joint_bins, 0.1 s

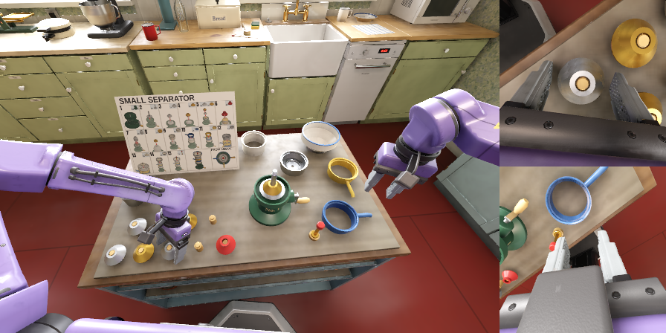R joints 156 64 33 119 82 101 -150, 422 -302 234, 0 0 -100, -36 -93 0, 40. L joints 124 41 30 127 -49 -82 51, 306 254 36, -35 25 -90, 59 81 0, 75. Torso joints 660. Base. Camera 127 5 642, 65 4 -76, 6 -100 0

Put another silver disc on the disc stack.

128 128 128 128 128 128 128 107 128 128 128 128 128 128 128 95 128 128 128 128
